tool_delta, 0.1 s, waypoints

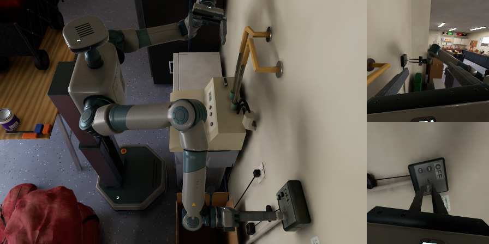R 286 899 215, 100 0 1, 1 -94 -35, 25. L 93 696 860, -6 7 -100, -97 -22 4, 128. Camera 2288, 0 84 55, 100 0 0

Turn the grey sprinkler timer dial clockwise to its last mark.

R499499524500500500500 L500500499500500500500
